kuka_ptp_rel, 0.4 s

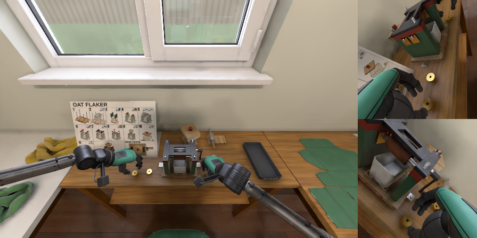R joints 0 43 -36 132 7 -72 44, 350 -129 48, -1 -1 -100, 99 17 -1, 30, tips 14 25 124, 24 71 125, 6 69 125, -10 42 57, -22 41 52. L joints 59 78 -90 120 68 -28 -4, 372 210 50, 0 -1 -100, -65 76 0, 30, tips 15 -24 124, 25 -70 125, 6 -69 124, -10 -42 57, -22 -41 52. Torso joints 321. Head 0 38. Camera 109 1 585, 75 0 -66, 0 -100 0

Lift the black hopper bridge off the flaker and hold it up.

R: PTP_REL {A1 5.77, A2 12.62, A3 9.45, A4 4.63, A5 27.40, A6 4.14, A7 -16.15}
R: GRIP(36.6)
R: SET_index({index_x -1.0, index_y -0.7, index_z 0.0})
R: SET_ring({ring_x 0.0, ring_y -1.6, ring_z 4.1})
R: SET_little({little_x 0.2, little_y -0.9, little_z 3.0})
L: PTP_REL {A1 1.56, A2 -4.19, A3 7.40, A4 10.80, A5 -20.01, A6 -16.70, A7 36.68}
L: GRIP(65.8)
L: SET_thumb({thumb_x 0.0, thumb_y 10.9, thumb_z 0.1})
L: SET_index({index_x -0.4, index_y -10.8, index_z 0.1})
L: SET_middle({middle_x 0.0, middle_y -12.1, middle_z 1.0})
L: SET_ring({ring_x 0.1, ring_y 1.0, ring_z 3.4})
L: SET_little({little_x 0.9, little_y 1.1, little_z 2.8})
